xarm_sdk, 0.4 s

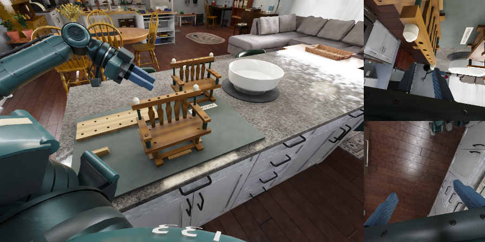R 337 -333 407, 0 0 -100, 0 100 0, 110. L 398 389 274, 50 -64 -59, 79 61 0, 33. Base. Head 36 41. Camera 98 49 500, 61 44 -65, 59 -81 0
right.set_servo_cartesian([337.3, -332.9, 407.1, 179.9, 0.0, 180.0])
right.set_gripper_position(850)
left.set_servo_cartesian([398.4, 389.2, 274.3, 179.8, 53.8, 127.8])
left.set_gripper_position(256)
base.move(0.0, 0.0, 0.0)
head.move(35.9, 40.9)

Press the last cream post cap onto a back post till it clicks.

right.set_servo_cartesian([337.2, -332.8, 407.0, 179.9, 0.0, 180.0])
left.set_servo_cartesian([314.3, 445.9, 273.6, 180.5, 53.8, 133.4])
left.set_gripper_position(542)
